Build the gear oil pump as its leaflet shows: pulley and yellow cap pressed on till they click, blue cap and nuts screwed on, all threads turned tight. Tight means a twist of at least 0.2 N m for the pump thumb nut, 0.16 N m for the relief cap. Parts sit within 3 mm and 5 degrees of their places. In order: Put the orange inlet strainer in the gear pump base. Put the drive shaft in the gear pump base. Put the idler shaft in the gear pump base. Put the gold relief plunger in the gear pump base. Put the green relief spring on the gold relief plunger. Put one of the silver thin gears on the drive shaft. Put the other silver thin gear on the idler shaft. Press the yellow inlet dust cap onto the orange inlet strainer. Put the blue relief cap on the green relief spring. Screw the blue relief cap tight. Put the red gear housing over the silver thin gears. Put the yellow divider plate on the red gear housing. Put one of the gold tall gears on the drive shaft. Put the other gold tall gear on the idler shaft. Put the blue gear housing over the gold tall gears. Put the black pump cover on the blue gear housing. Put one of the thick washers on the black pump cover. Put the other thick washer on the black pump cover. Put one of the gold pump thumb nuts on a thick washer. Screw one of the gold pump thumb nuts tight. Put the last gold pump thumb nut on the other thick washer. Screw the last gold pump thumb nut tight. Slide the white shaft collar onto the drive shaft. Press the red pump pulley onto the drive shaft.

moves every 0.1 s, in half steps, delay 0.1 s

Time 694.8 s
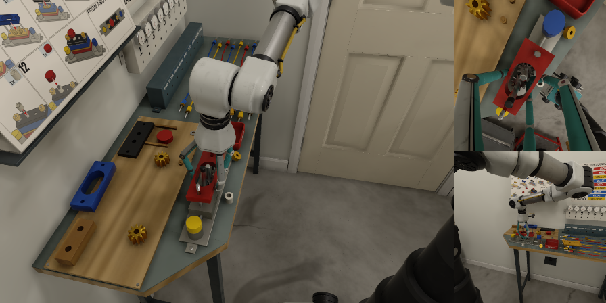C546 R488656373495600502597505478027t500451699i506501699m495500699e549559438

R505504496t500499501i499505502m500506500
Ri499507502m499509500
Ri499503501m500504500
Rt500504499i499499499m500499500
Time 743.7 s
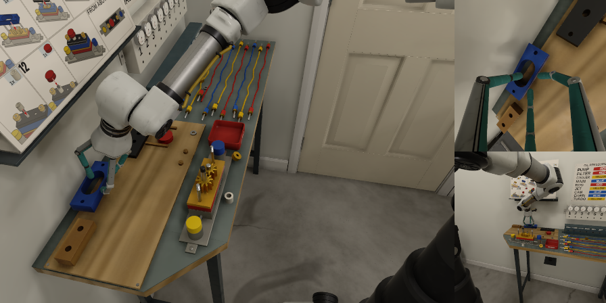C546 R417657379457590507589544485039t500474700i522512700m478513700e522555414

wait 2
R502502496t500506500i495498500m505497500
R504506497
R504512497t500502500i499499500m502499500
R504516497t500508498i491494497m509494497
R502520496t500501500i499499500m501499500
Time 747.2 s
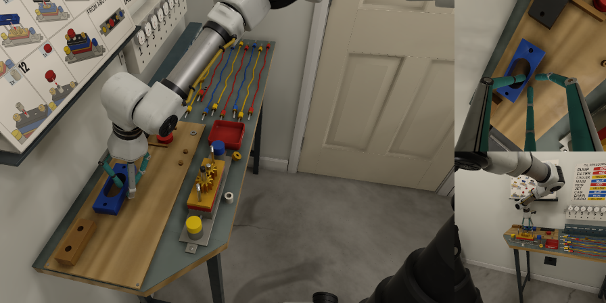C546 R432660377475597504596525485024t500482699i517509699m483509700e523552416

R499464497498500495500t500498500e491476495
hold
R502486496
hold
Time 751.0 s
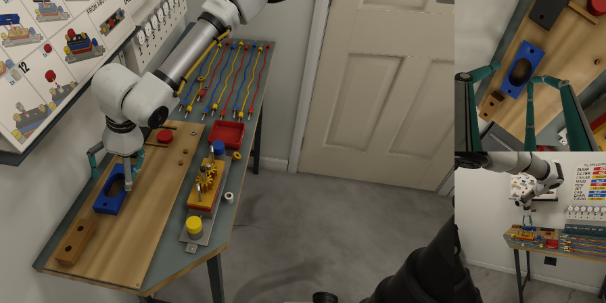C546 R432660376479598504596521484049t500421700i506504700m494503700e521551414

R503530499
R503520499500500500500
R500510500
R496502498
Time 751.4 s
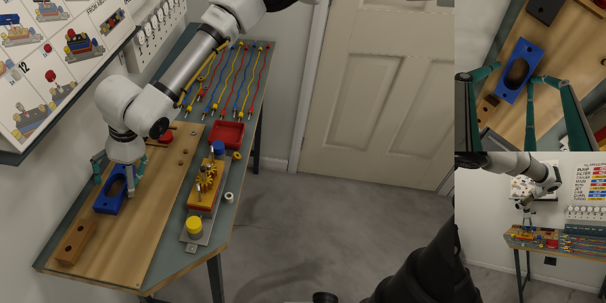C546 R432664377480598504596521484049t500421700i506504700m494503700e521554413

R495498497
hold
hold
hold
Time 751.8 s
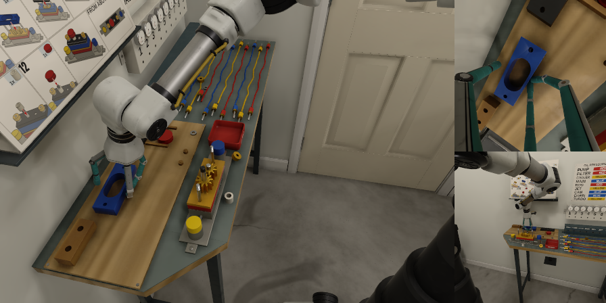C546 R432665376480598504596521484049t500421700i506504700m494503700e521554412

Rt500512500
Rt500523502
Rt500523501
Rt500518499
Rt500520498i499498499m500498499
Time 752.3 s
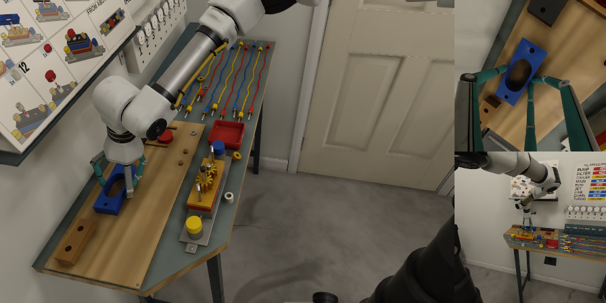C546 R431664377479598504596521484039t500439701i506506700m494506700e521554412

Rt500523498i498495499m500495498
Rt500528497i498491498m500491497
Rt500529497i498485497m501486496
Rt500529497i498480497m502481496
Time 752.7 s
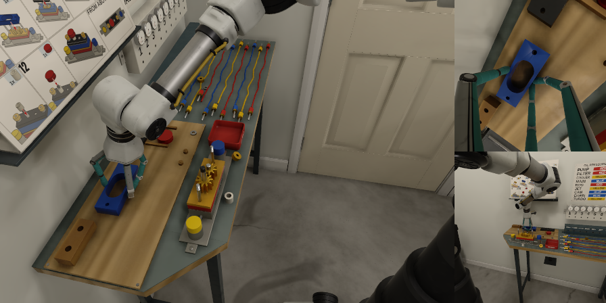C546 R431664377480598504596521484039t500444699i505509700m493509700e521554412

R504500497t500529497i498476496m504475495
hold
hold
Rt500512501i501495499m502496499
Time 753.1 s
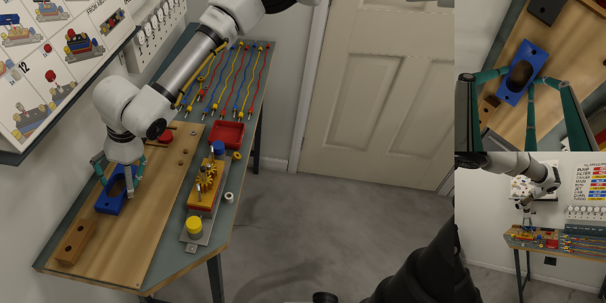C546 R432664376480598504596521484037t500442699i505506701m493506700e521554412

R503496499t500520500i501493497m503493498
R508484498t500526499i501490496m503491497
R518466496t500527498i500487495m504487496
R538442493500502500500i498482495m503482495
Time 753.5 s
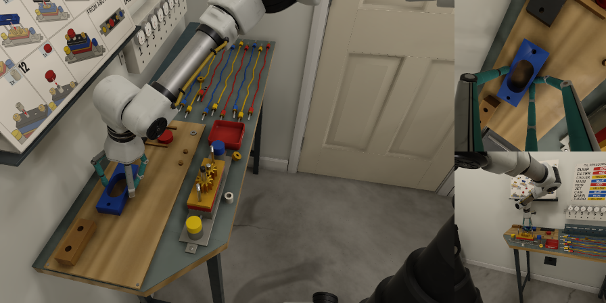C546 R433663377480598504596520483039t500444700i508509700m495509700e521553413

R558422490i495477495m503477494
R579412489e540450561
R591412488500502500500e546448562
R598418487e554448564
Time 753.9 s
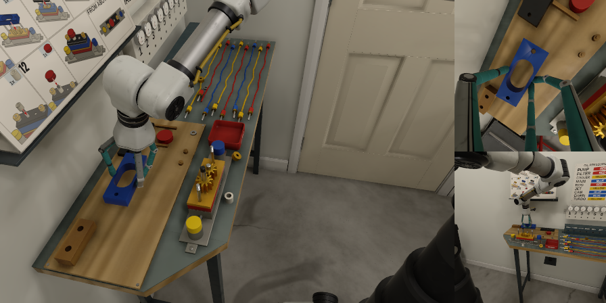C546 R442652376480598504596521483037t500442700i507506700m494506700e526547420

R602422488500502500500
R606428489500502500500
R609430489500504500500
R611438488
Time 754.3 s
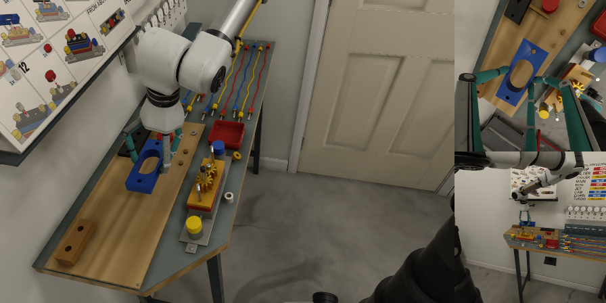C546 R462638374479598504596521481037t500442700i507506700m494506700e538538433

R613446489501504498500
R613460489
R609472491501504498500e556488535
R592490491
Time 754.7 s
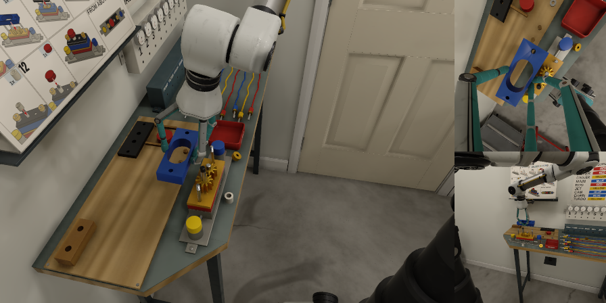C546 R481630373480598505596521479037t500442700i507506700m494506700e548536440

R566502493
R537506495
R516504495
hold
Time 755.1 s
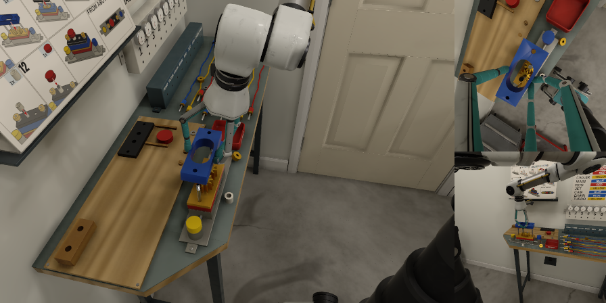C546 R489631373480598505595521478037t500442700i507506700m494506700e551536442

hold
hold
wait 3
R499504497500502496500
R497512496500502491500
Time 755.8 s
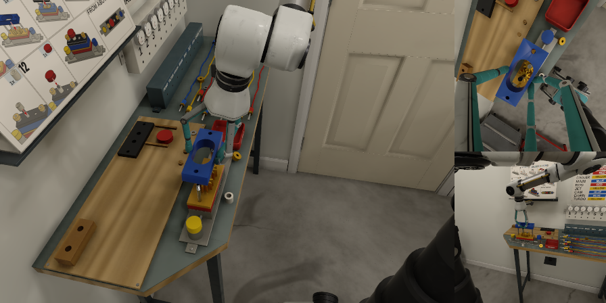C546 R489632372481598505596520478037t500442700i507506700m494506700e551536442

R497512496500502491500
hold
hold
hold
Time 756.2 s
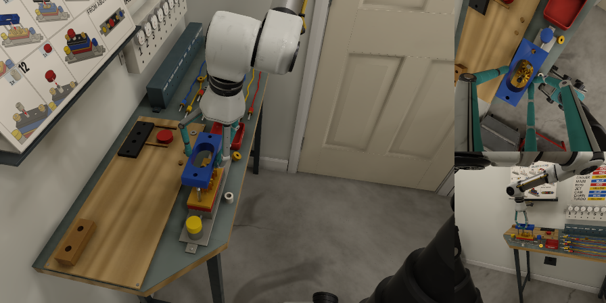C546 R489634372485599505596516477037t500442700i507506700m494506700e549537441

hold
R502496496
hold
R502498496
R502502496
R502506496
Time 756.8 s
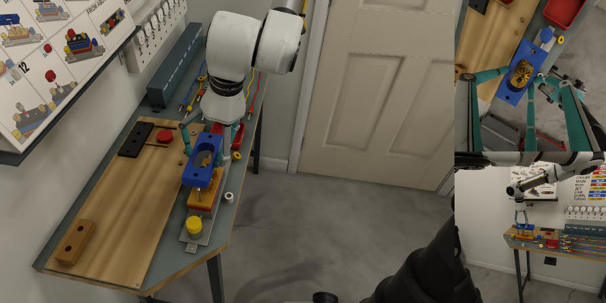C546 R489634372485599505596516477037t500442700i507506700m494506700e549537441

R502508496
R501508498
R501508498
R503512499
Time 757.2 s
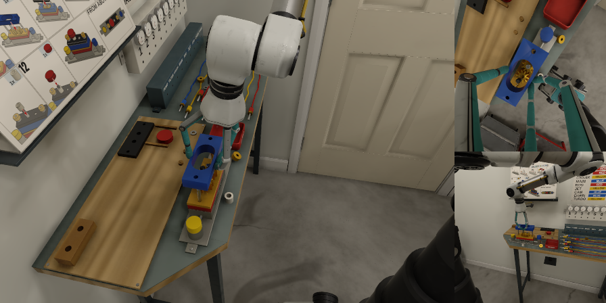C546 R489636372485599505596516477037t500442700i507505700m494506700e549538441

R502496496
R504494497
hold
hold
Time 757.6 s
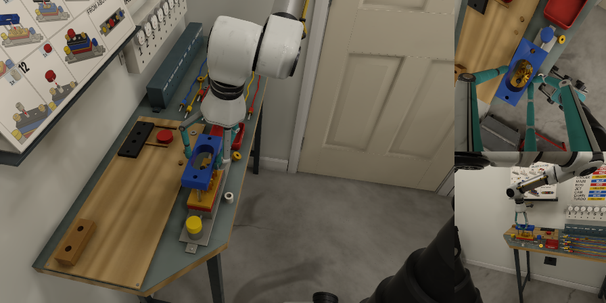C546 R489636372485599505596516477037t500440699i507504700m494504700e549538441

hold
hold
R501494498
R501492498
hold
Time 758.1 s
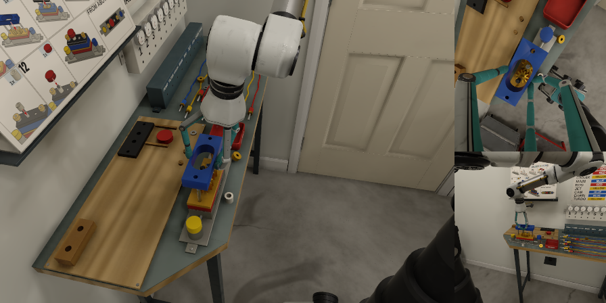C546 R489635372485599505596516477037t500441699i507504700m494504700e549538441

R502492496
hold
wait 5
R504496497498500499500
R504496497495500497500
